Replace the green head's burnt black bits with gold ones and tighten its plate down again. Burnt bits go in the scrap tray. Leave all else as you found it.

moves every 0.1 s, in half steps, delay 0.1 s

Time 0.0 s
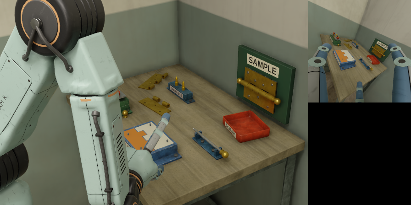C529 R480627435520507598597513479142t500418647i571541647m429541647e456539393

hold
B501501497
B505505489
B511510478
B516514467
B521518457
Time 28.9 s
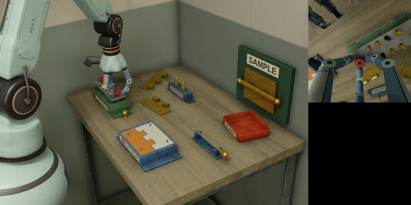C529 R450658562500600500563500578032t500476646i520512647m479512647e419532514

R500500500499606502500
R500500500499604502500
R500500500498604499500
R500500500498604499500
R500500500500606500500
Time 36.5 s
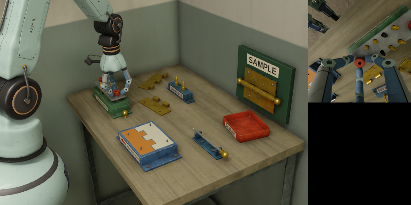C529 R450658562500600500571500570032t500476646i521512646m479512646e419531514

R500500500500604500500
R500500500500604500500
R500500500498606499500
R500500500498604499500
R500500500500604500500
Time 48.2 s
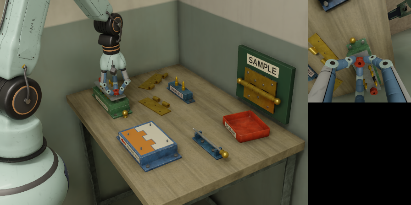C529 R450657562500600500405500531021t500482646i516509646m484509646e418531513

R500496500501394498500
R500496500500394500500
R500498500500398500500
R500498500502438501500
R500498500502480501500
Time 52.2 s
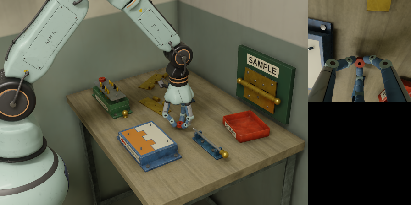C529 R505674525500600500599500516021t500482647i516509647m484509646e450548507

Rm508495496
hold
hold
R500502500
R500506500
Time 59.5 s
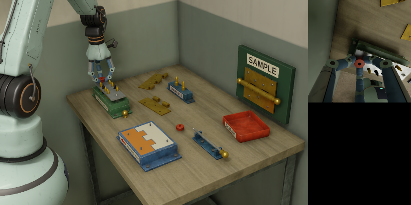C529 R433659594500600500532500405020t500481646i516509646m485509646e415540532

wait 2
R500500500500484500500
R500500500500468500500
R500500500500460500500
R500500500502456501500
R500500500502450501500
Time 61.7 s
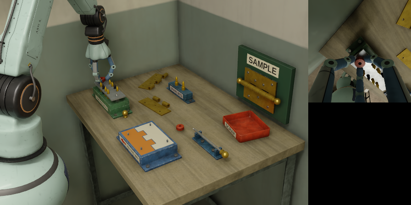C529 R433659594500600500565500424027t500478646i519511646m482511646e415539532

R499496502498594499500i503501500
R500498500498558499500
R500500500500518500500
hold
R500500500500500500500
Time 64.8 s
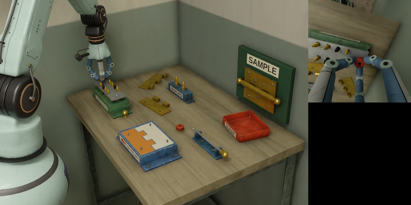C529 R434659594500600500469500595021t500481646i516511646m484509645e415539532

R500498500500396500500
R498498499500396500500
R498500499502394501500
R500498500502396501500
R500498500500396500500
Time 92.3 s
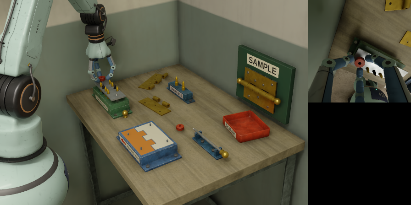C529 R433657594500600500533500406033t500476646i521512647m479513647e415539531

R500500500500560500500
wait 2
R500500500500500500500
hold
R500500500500498500500t500504500i495497500m504497500
R500500500500488500500
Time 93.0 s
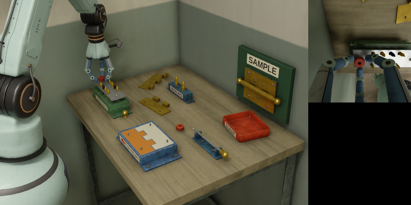C529 R433657594500600500496500400032t500476646i521512647m479513647e415539531

R500500500500472500500t500504500i495497500m504497500
R500500500500440500500t500504500i495497500m504497500
R500500500500410500500t500501500i498499499m501499499
R500500500500396500500t500504498i493496496m507497497
R500500500502394501500t500508496i488493493m512494494
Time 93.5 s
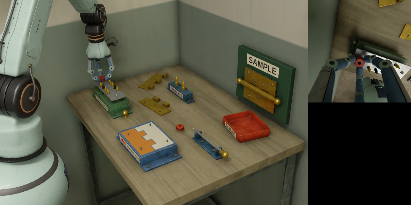C529 R434657594500600500540500408024t500479647i517510648m483510647e415539531

R500500500502392501500t500511495i486491492m514492493
R500500500502392501500
R499500502500394500500
R500500500500394500500t500509496
R498498499502392501500
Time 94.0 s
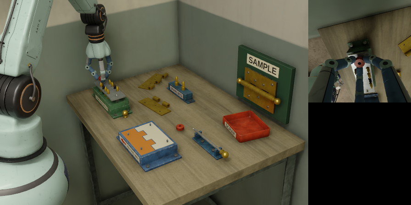C529 R434657594500600500599500486021t500481646i516509646m484509646e415539531

R498498499502392501500
R498500499500394500500
R498500499500392500500
R498498499500390500500
R498498499500392500500
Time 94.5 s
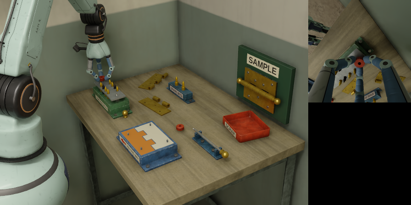C529 R434657594500600500564500577021t500481646i516509646m484509646e415539531

R498500499500392500500
R500500500499392502500
R500498500499392502500
R500498500502392501500
R498500499502394501500
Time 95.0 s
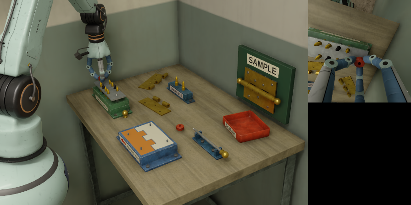C529 R434657594500600500467500595021t500481646i516509646m484509646e415539531

R500500500500392500500
R500500500500392500500
R500498500502392501500
R501498498502392501500
R500498500500394500500
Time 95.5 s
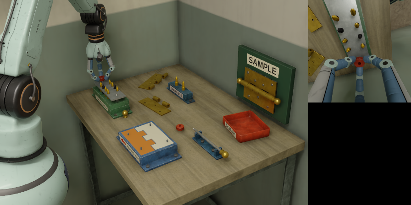C529 R433657594500600500402500521021t500481646i516509646m484509646e415539531

R500498500500394500500
R500496500502392501500
R500496500502392501500
R500498500502400501500
R500498500500438500500
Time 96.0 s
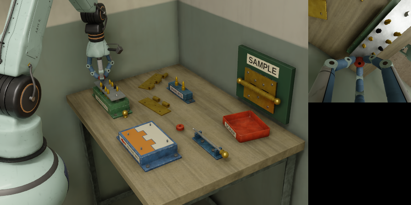C529 R434657594500600500430500428021t500481646i516509646m484509646e415539531

R500498500501480498500
Rt500508496i488494494m510493494
R500500500500500500500t500506498i490495496m508495496
hold
R500498500
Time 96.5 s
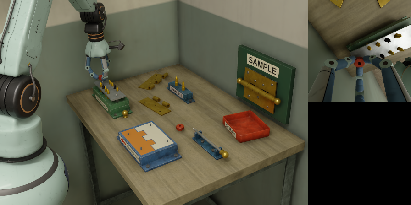C529 R433656594500600500453500412022t500480646i516509646m484509646e415539531

R500484500t500507497
R504470497500504500500
R519460487500522500500
R542458478500544500500t500508496i489494494m510494495
R565474467500568500500t500509496i488494494m511493494
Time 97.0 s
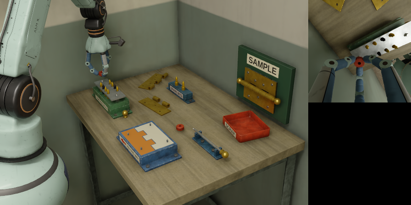C529 R435651593500600500446500416022t500480646i516509647m484509646e414536527

R582490457500588500500t500510496i486493493m512492494
R588500456497594501500m512492493
R588500456497594501500
R588500456498594499500
R588500456498594499500
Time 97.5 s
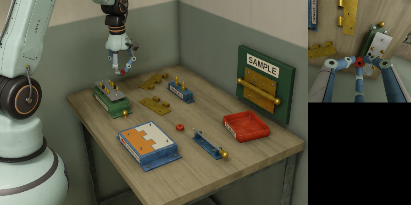C529 R457647582499600500402499480021t500480646i516509647m484509646e421536521

R589500454498594499500
R589500454498594499500
R588500456498594499500
R588500456499594497500
R589500454499596497500
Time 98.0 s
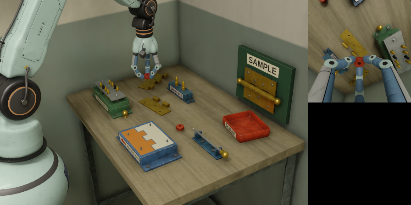C529 R481647570499600500423499564021t500480646i516509647m484508646e430539518

R589500454498596499500
R590502455498596499500
R586506455498592499500t500510495i487492493m512494494
R571526463500578500500
R552548474500558500500
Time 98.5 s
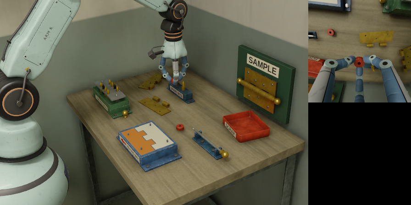C529 R506648557500600500503500600021t500480646i516509647m484509646e442545516

R529564485498530499500
R507574495499510497500
R498576499
R497572501
R500556500
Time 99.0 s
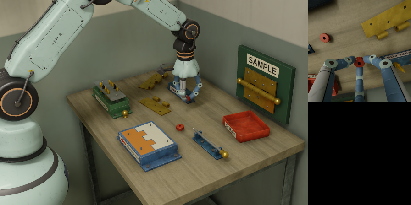C529 R513665554500600500531500595021t500481646i516509647m484509646e451554518

R500540500
R498522499t500508497i489494494m510493495
R498512499t500507497i491495495m507495496
R500506500
Rt500507497
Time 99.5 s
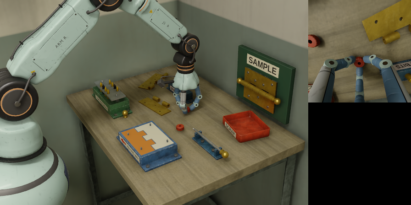C529 R513675554500600500530500595022t500480646i516509646m484509646e454559520

Ri491495496m508495496
hold
Rt500505498i493496497m506496497
Rt500502499i498499499m502499499
Rt500499500i501500500m499501500
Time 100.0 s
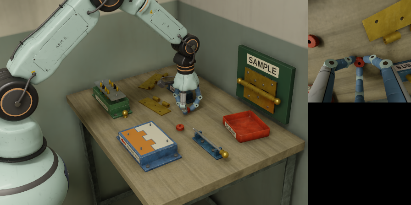C529 R513676554500600500530500595022t500480646i516509646m484509646e455559520

Rt500497500i503501500m497502500
Rt500495500i504502500m496502500
Rt500483500i516509499m485508500
Rt500473501i524514500m476514501
Rt500474500i524515500m476514500
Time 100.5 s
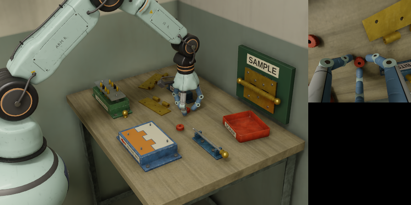C529 R513675554500600500530500595046t500468646i526515646m474515646e455559520

Rt500484500i516510500
hold
hold
Rm498501500
hold
R500490500
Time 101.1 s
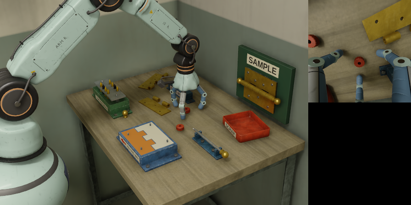C529 R513675554500600500530500595091t500447647i546527647m454526646e455559520

R500476500
R500452500
R499432502
R496414503
R488410506499504502500
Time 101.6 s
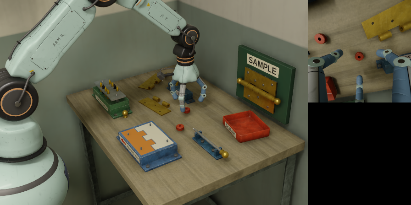C529 R513666554500600500530500595091t500447647i547527647m453527646e451554518

R459432516499514502500
R426458529500524500500
R408482536500530500500
R401494539499532502500
R399500540499534502500
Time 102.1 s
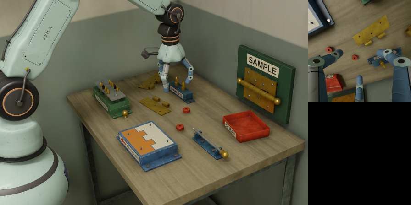C529 R499650559501600500545499589091t500446647i547527647m453527646e439543516

R399500540499534502500
R400500538499534502500
R400500538500534500500
R399500540500534500500
R399500540501534503500
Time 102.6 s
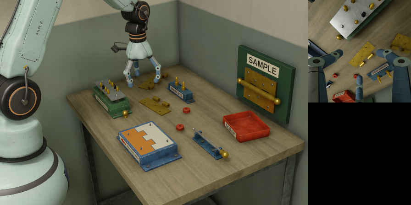C529 R471650570501600500571499570091t500446647i547527647m453527646e426536517

R404500538501532503500
R413502534499530502500
R438510523499522502500
R463518513501512503500
R486512507502504501500
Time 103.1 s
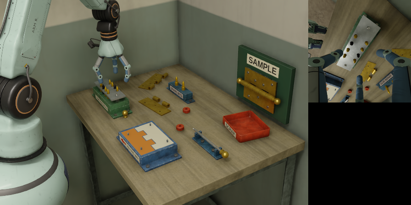C529 R447651579501600499588500548091t500446647i547527647m453527646e417534520

R497504501
hold
hold
hold
R500514500
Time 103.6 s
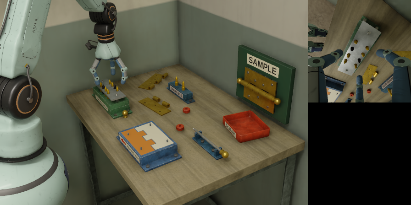C529 R445653580500600500589500546091t500446647i547527647m453527646e417534521

R501530498
R501536498
R500536500
R496530498
R493520497
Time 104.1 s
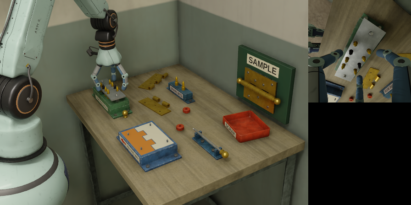C529 R445660580500600500589500546091t500446647i547527647m453527646e419537524

R487510494
R486504491
R490500493
Ri500497500
Rm500495501
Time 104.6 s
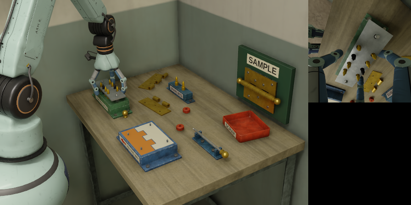C529 R443663578500600500589499546094t500446647i547530647m453531646e419537525

Ri500495500m500494501
Rt500510500
Rt500522501m501494500
Rt500521501
Rt500521499
Rt500522497
